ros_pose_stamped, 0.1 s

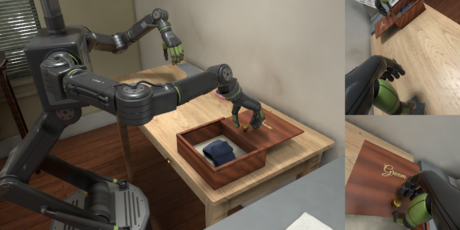R 624 -311 111, -1 0 -100, 100 -4 -1, 38, tips 15 20 124, 21 73 126, 4 74 126, -13 72 122, -28 74 109. L 465 243 171, -1 1 -100, -34 94 1, 60, tips 15 -9 124, 21 -84 125, 4 -85 125, -13 -85 122, -28 -87 109. Base. Camera 252 -1089 647, 13 85 -51, 98 -18 -6
right_pose: {position: {x: 0.6239, y: -0.3110, z: 0.1108}, orientation: {x: -0.720, y: -0.694, z: 0.002, w: 0.002}}
right_gripper: {position: 0.0382}
right_thumb: {thumb_x: 0.0153, thumb_y: 0.0204, thumb_z: 0.1244}
right_index: {index_x: 0.0211, index_y: 0.0730, index_z: 0.1256}
right_middle: {middle_x: 0.0041, middle_y: 0.0742, middle_z: 0.1255}
right_ring: {ring_x: -0.0128, ring_y: 0.0717, ring_z: 0.1218}
right_little: {little_x: -0.0278, little_y: 0.0736, little_z: 0.1095}
left_pose: {position: {x: 0.4648, y: 0.2429, z: 0.1712}, orientation: {x: 0.174, y: -0.985, z: -0.003, w: 0.003}}
left_gripper: {position: 0.0602}
left_thumb: {thumb_x: 0.0154, thumb_y: -0.0092, thumb_z: 0.1242}
left_index: {index_x: 0.0211, index_y: -0.0841, index_z: 0.1252}
left_middle: {middle_x: 0.0037, middle_y: -0.0846, middle_z: 0.1251}
left_ring: {ring_x: -0.0128, ring_y: -0.0845, ring_z: 0.1215}
left_little: {little_x: -0.0276, little_y: -0.0865, little_z: 0.1089}
base: {forward: 0.0000, left: 0.0000, turn_left: 0.000}

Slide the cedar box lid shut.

right_pose: {position: {x: 0.6227, y: -0.3110, z: 0.1016}, orientation: {x: -0.720, y: -0.694, z: 0.001, w: 0.002}}
right_gripper: {position: 0.0170}
right_thumb: {thumb_x: 0.0153, thumb_y: 0.0314, thumb_z: 0.1244}
right_index: {index_x: 0.0211, index_y: 0.0600, index_z: 0.1256}
right_middle: {middle_x: 0.0041, middle_y: 0.0622, middle_z: 0.1255}
right_ring: {ring_x: -0.0128, ring_y: 0.0597, ring_z: 0.1218}
right_little: {little_x: -0.0278, little_y: 0.0615, little_z: 0.1095}
left_pose: {position: {x: 0.4643, y: 0.2427, z: 0.1715}, orientation: {x: 0.174, y: -0.985, z: -0.003, w: 0.002}}
left_gripper: {position: 0.0600}
left_index: {index_x: 0.0211, index_y: -0.0839, index_z: 0.1252}
left_middle: {middle_x: 0.0038, middle_y: -0.0847, middle_z: 0.1251}
left_ring: {ring_x: -0.0128, ring_y: -0.0842, ring_z: 0.1215}
left_little: {little_x: -0.0276, little_y: -0.0867, little_z: 0.1089}
base: {forward: 0.0000, left: 0.0001, turn_left: 0.000}
